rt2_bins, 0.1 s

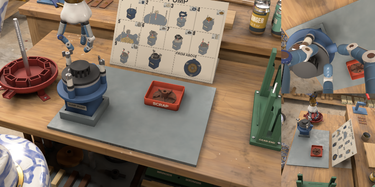R 543 1 1020, 1 0 -100, 62 -78 1, 38, tips 0 -28 147, 24 13 146, -23 13 146. Base. Camera -247 -452 1530, 75 24 -62, 31 -95 1

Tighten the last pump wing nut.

0 123 124 128 128 128 128 186 128 128 128 128 128 128 128 128 128 128 128 128
